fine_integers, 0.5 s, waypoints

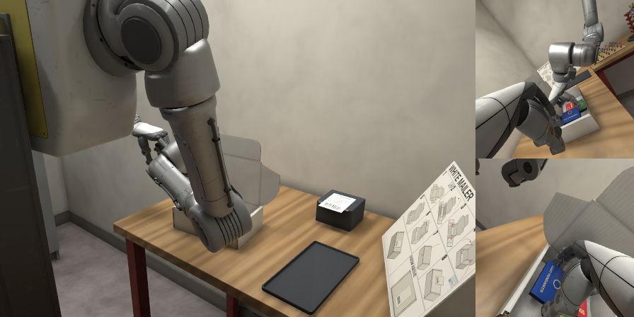R 512 34 69, -1 -1 -100, 100 2 -1, 75, tips 11 5 134, 26 97 135, 7 96 135, -11 47 60. L 487 170 184, 7 -33 -94, -18 92 -34, 12, tips 16 -31 122, 18 -70 124, 7 -47 80, -11 -43 71. Base. Camera -362 -635 618, 80 49 -34, 53 -85 1
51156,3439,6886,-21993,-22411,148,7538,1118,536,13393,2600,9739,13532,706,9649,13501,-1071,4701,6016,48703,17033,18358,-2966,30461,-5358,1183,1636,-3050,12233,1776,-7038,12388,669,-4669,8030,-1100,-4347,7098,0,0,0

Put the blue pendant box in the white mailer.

50990,3256,2279,-21971,-22369,34,6062,1020,1848,13391,2487,9139,13541,681,8995,13441,-1070,4637,6027,48633,16951,18420,-2951,30446,-5343,1192,1666,-3033,12234,1746,-7028,12385,662,-4670,8022,-1099,-4349,7120,2,7,3
